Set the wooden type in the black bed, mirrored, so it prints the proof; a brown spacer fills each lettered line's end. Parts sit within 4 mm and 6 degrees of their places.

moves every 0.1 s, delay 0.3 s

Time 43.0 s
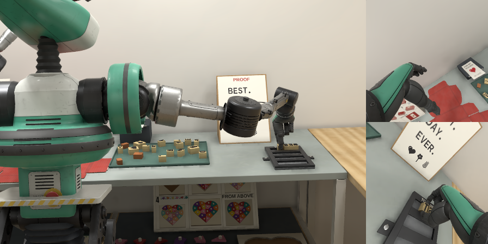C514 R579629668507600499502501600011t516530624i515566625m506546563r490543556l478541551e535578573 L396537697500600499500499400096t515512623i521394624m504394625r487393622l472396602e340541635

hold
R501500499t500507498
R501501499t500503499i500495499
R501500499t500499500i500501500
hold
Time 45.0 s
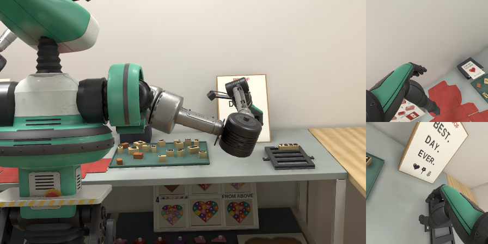C514 R547619663507600496547500588024t515520624i515573625m506544574r490541564l478540558e533587560 L397537696500600499500499400096t515512623i521394624m504394625r487393622l472396602e340541635

R460500494498517500500
R464500495499515500500
R471499495499514499500e504416532
R477499494499513500500e494410531
R477500495499511501500
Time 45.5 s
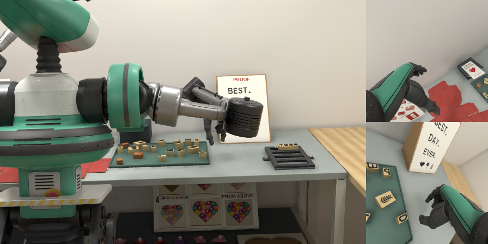C514 R521619659506600493577500564024t515520624i515573625m506544574r490540566l479539560e536577567 L397537697500600499500499400096t515512623i521394624m504394625r487393622l472396602e340541635

R476499497499510501500
R476500497499511500500
R466499496499515500500
R452499494499520500500
R445499493499523500500
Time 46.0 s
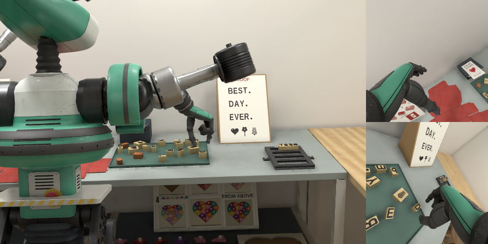C514 R508619656505599490588500547024t515520624i515573625m506544574r490540566l479539560e532542584 L397537696500600499500499400096t515512623i521394624m504394625r487393622l472396602e340541635

R447500493498523500500e466490546
R456503494498519501500e471498537
R467507495499515501500e476501528
R479508497500511501500e483503519
R488509498499508501500
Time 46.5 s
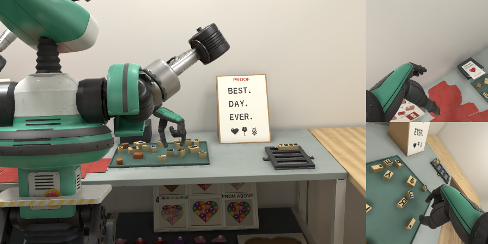C514 R483619652502599487599499512024t515520624i515573625m506544574r490540566l479539560e516531607 L396537697500600499500499400096t515512623i521394624m504394625r487393622l472396602e340541635

R494505499
hold
hold
hold
hold
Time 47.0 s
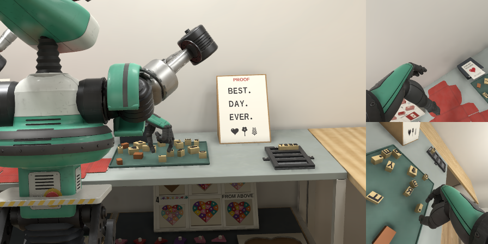C514 R474623651500599485600500497024t515520624i515573625m506544574r490540566l479539560e508532617 L397537697500600499500499400096t515512623i521394624m504394625r487393622l472396602e340541635

R502508501501500500500t500502500i500499500
R504516501502500500500t500508500i500494500
R503516501t500505500i500495500
R501510500t500505499i500496499m500500499r500500499l500500499
Rt500501500i500499500m499500500r500500501l500501500
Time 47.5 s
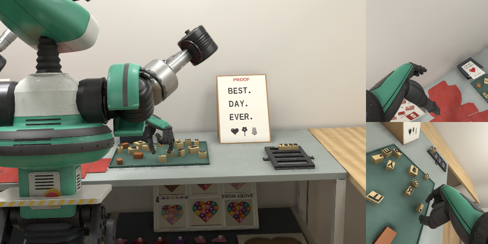C514 R475625651499599486600500497023t515521624i515573625m506544574r490540566l479539560e508533617 L397537696500600499500499400096t515512623i521394624m504394625r487393622l472396602e340541635

Rt500503500i500497500r500500501l500500501
Rm500500501l500500501
R500498500t500503500i500497500
R500493500t499500500i500501500
R500486500t500505499i500496499m500500499r500500499l500500499
R502480500t501509498i501491498m500500497r500500497l500500497
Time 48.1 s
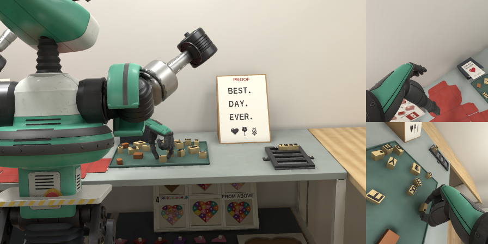C514 R475629651499599487600500497013t516528624i516567625m506543574r490540566l479539560e507535618 L397537697500600499500499400096t515512623i521394624m504394625r487393622l472396602e340541635

R505477500500499500500t501512497i501489497l501500497
R514480502500496499500m500500497r500500497l501501497
R524486504500492498500i501489497m500500497r500500497l501501497
R536493505499486498500m500500497r500500497
R546497507499481497500m500500497r500500497l500500498e528508469
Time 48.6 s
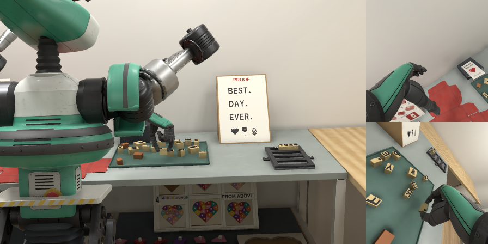C514 R476621651499599487600500497011t515529624i515566625m506544572r490540564l479539558e509531615 L397537697500600499500499400096t515512623i521394624m504394625r487393622l472396602e340541635

R554499508500477496500m500500497r500500497l500500498e532514461
R558500508500474495500e534520453
R557499507500473495500m500500497r500501498l500501498
R555499506501474495500
R543500505501480496500
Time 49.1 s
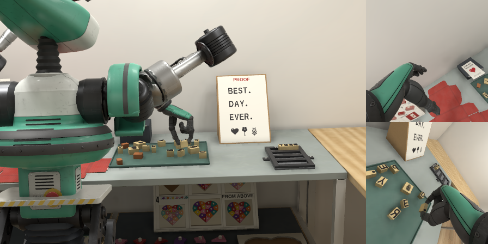C514 R497618655507599487597497525011t515529624i515565625m506544567r490540559l479540554e522533600 L397537697500600499500499400096t515512623i521394624m504394625r487393622l472396602e340541635

R524502506501484497500t500511497m500501498r499501499l500501499e514567464
R517502505501488497500e506578471
R519502503501491498500e498567475
R524501500501492498500r500501499e494544478
R523499502501490497500
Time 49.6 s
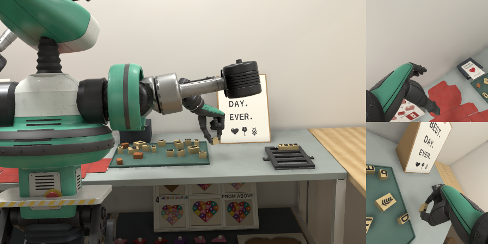C514 R521617659517598493578491561011t515530624i515565625m507544564r490541557l478541552e537557574 L397537696500600499500499400096t515512623i521394624m504394625r487393622l472396602e340541635

R534500504502484497500
R548500507503477497500
R558501507503473496500
R560500507504472496500
R558499507505473497500
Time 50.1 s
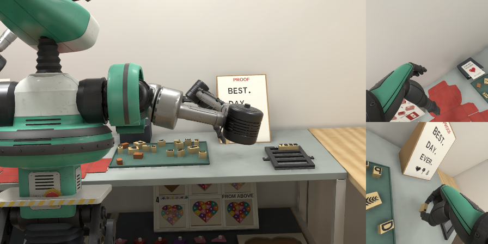C514 R534618662521598499564487576011t515530624i515565625m507545563r490542556l478542551e534583562 L396537697500600499500499400096t515512623i521394624m504394625r487393622l472396602e340541635

R553499507505475498500
R545501506504479498500
R536503505504483498500
R524506503503488499500
R513507501502493499500
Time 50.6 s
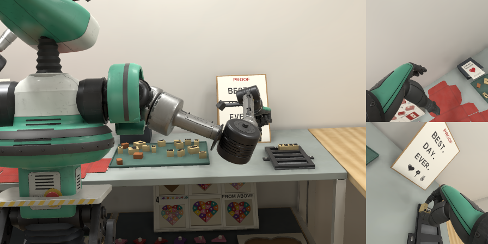C514 R564618666522596515520481596011t515530624i515565625m507545563r490542556l478542551e531589555 L397537696500600499500499400096t515512623i521394624m504394625r487393622l472396602e340541635

R506504501e501498502
R502501500501499500500e501497500
hold
hold
R500502498500501501500
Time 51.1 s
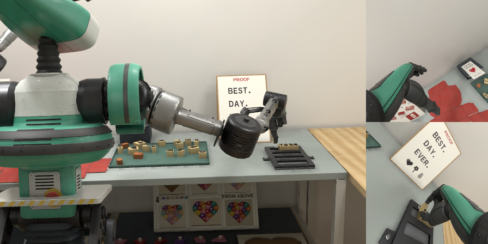C514 R575621668520595523500477597011t515530624i515565625m507545563r490542556l478542551e533587559 L397537697500600499500499400096t515512623i521394624m504394625r487393622l472396602e340541635

R501505497500503502500
R501509498
R500512499
R500512499
R500509499
